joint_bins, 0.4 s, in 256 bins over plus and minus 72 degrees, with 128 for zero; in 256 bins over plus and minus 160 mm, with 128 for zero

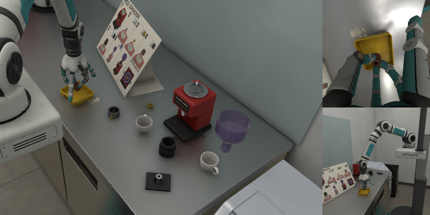R joints -47 64 89 0 28 -75, 438 409 67, 0 0 -100, -52 85 0, 16, tips 0 -15 146, 99 -32 141, 9 12 147, -10 14 146, -90 -29 145. Torso joints 882. Base. Camera -45 -662 975, 50 56 -66, 79 -60 9

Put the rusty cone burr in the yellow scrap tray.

128 135 123 128 126 128 2 128 128 128 128 128 128 128 128 128 128 128 128 128 128 128 128 128 128 128
